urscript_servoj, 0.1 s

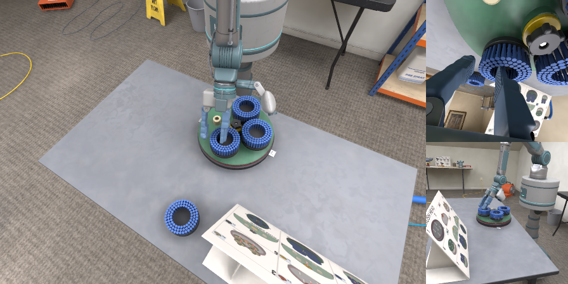R joints -24 54 119 0 -27 4, 561 231 92, 52 22 -83, -35 94 4, 43. Torso joints 292. Base. Camera 871 437 694, -41 -31 -86, -54 84 -5
servoj([-0.4108, 0.9375, 2.0794, 0.0047, -0.4750, 0.0634])
rq_move(134)
set_torso([0.292])
set_base([0.000, 0.000, 0.0000])

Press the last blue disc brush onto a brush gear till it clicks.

servoj([-0.4103, 0.8834, 2.0914, -0.0065, -0.4314, 0.0657])
rq_move(108)
